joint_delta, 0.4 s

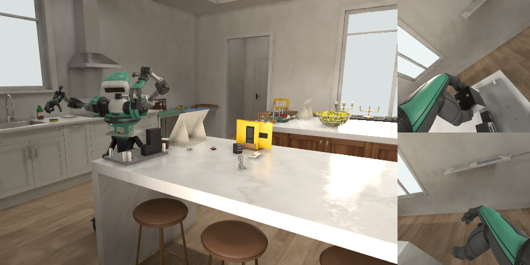R joints 82 99 -55 128 93 -48 78, 464 -275 289, 32 69 -65, 90 -43 0, 64, tips 15 7 125, 23 86 126, 6 86 125, -10 40 66, -21 39 59. L joints 0 128 17 74 132 -72 -13, 487 451 388, -1 1 -100, -98 18 1, 43, tips 15 -17 124, 23 -75 125, 6 -75 125, -10 -43 55, -22 -42 51. Torso joints 284. Base. Camera 2083 1435 519, -93 -32 -19, -32 95 0

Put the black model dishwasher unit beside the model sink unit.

R501502500502501501500500t500500500i500500500m500500500r500500500l500500500 L503499499502499500501485t501480496i499510498m499510497r500500500l500500500 B512499502
